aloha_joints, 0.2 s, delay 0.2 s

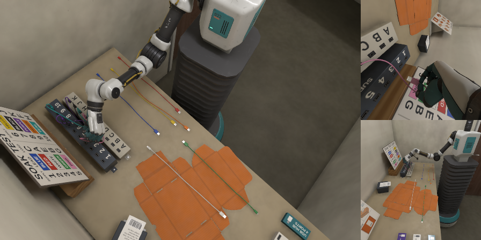R joints 30 7 81 31 -58 -96, 667 -246 993, 73 -29 -62, 31 95 -8, 0, tips 18 38 106, 19 52 108, 6 44 65, -10 42 58, -22 41 53. Torso joints 458. Base. Camera 824 180 2041, -39 -13 -91, -52 85 11
[0.517, 0.123, 1.413, 0.540, -1.017, -1.677, 0.00, 0.018, 0.038, 0.106, 0.019, 0.052, 0.108, 0.006, 0.044, 0.065, -0.010, 0.042, 0.058, -0.022, 0.041, 0.053, 0.458, 0.000, 0.000, 0.000]

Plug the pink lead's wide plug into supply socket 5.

[0.528, 0.271, 1.265, 0.804, -0.934, -1.973, 0.00, 0.018, 0.042, 0.105, 0.019, 0.048, 0.106, 0.006, 0.044, 0.065, -0.010, 0.042, 0.058, -0.021, 0.041, 0.052, 0.458, 0.000, 0.000, 0.000]
